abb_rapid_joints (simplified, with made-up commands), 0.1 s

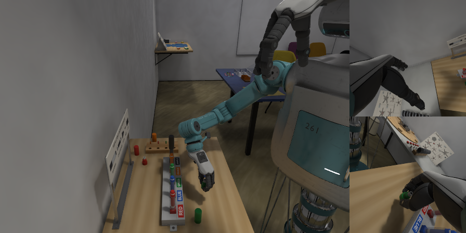R joints 19 42 -18 104 76 -81 -58, 397 -242 868, 0 0 -100, 15 99 0, 17, tips 15 31 124, 24 63 126, 6 63 125. L joints 123 7 -60 75 72 -115 61, 472 27 1383, 0 0 -100, -100 0 0, 96, tips 15 12 123, 21 -106 124, 4 -106 125. Torso joints 350. Base. Camera 834 252 1465, -48 -77 -43, -85 53 -1
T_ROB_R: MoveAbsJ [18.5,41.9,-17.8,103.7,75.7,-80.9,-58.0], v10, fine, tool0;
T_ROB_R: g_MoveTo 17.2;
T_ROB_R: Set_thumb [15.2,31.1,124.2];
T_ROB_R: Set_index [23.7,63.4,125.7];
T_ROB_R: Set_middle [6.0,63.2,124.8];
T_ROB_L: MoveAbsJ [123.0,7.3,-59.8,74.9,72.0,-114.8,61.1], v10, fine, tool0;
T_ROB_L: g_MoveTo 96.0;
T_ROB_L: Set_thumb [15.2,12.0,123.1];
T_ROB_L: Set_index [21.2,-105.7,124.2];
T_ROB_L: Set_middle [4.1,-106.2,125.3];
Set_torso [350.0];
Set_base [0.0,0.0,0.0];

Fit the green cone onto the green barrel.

T_ROB_R: MoveAbsJ [25.6,44.1,-16.6,98.1,81.5,-87.0,-62.5], v300, fine, tool0;
T_ROB_R: g_MoveTo 2.2;
T_ROB_R: Set_thumb [16.1,41.8,121.3];
T_ROB_R: Set_index [22.7,57.5,123.9];
T_ROB_R: Set_middle [6.0,59.4,123.3];
Set_base [-0.2,-0.1,0.0];
